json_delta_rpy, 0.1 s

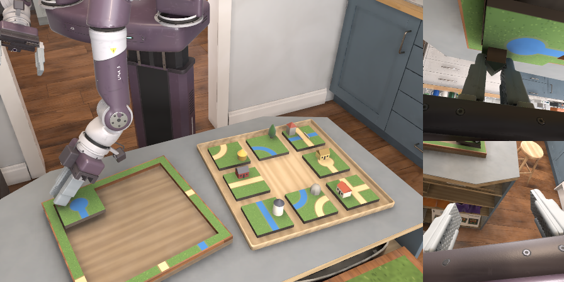R 288 -178 210, 70 51 -50, 71 -56 43, 94. L 538 104 65, 55 -41 -73, 59 80 0, 23. Base. Camera 993 633 688, -74 -28 -61, -35 94 0

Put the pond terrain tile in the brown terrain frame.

{"left": {"position": {"x": 0.3, "y": 0.3, "z": -2.3}, "grip": 0.00}}
